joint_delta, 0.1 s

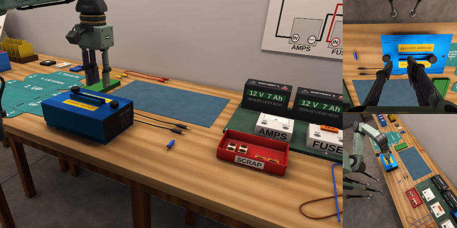R joints -61 115 58 124 52 100 108, 535 -60 963, 0 0 -100, 2 100 0, 36. Torso joints 543. Base. Camera 9 -541 1209, 80 39 -45, 45 -89 3

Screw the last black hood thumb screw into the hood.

R441504495504493499282500 T498 B500500500
